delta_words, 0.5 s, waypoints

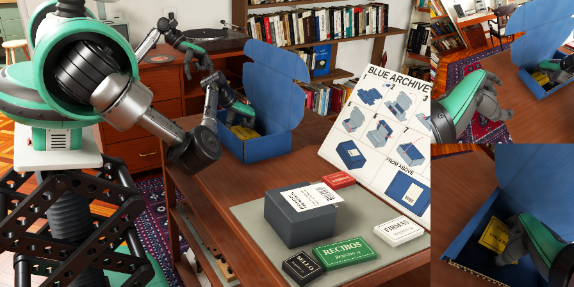R 76 553 1149, 0 100 -1, 91 1 41, 68, tips 15 -9 124, 15 103 125, 6 43 68, -10 41 60, -22 40 54. L -63 408 1335, 13 88 -45, -96 -1 -28, 44, tips 15 -6 124, 15 -87 126, 6 -43 74, -10 -40 66, -21 -39 60. Base. Camera 1298, -1 46 89, 100 2 0

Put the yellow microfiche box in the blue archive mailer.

R down 1 tipaway 0 close 29t500525503i500478504m500500503r500500502l501499501 L right 0 close 1t499499500i500499500m500500500r500500499l500500500
